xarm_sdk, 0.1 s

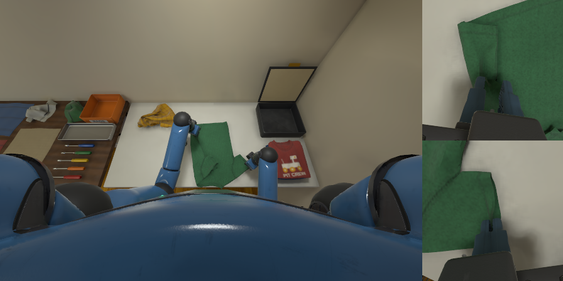R 343 -210 17, 15 13 -98, 66 -75 0, 3. L 510 99 76, 26 -12 -96, -41 -91 0, 22. Base. Head 0 63. Camera 93 0 796, 46 0 -89, 0 -100 0
right.set_servo_cartesian([342.9, -210.1, 16.7, 179.9, -11.8, 41.3])
right.set_gripper_position(27)
left.set_servo_cartesian([510.3, 98.8, 75.6, 179.8, -16.9, -23.9])
left.set_gripper_position(195)
base.move(0.0, 0.0, 0.0)
head.move(0.1, 62.9)

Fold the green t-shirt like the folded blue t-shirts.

right.set_servo_cartesian([342.7, -210.2, 15.4, 180.0, -11.8, 41.3])
right.set_gripper_position(3)
left.set_servo_cartesian([542.9, 97.5, 65.2, 179.8, -18.5, -16.4])
left.set_gripper_position(168)
